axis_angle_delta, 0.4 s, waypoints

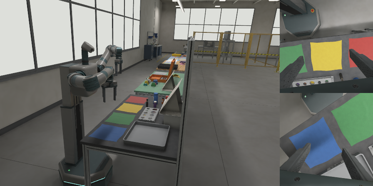R 375 -195 266, 0 1 -100, 67 75 0, 88. L 266 354 388, 0 -1 -100, 0 100 -1, 128. Base. Camera 990 -1729 832, -21 93 -29, 97 23 3

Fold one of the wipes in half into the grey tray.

right position: 0.8 -10.4 -6.9; rotation: -0.01 0.00 -1.00 24.4; gripper: 7.7
left position: 0.0 0.0 0.0; rotation: 0.82 0.57 0.00 0.1
base: 0.0 0.0 0.0
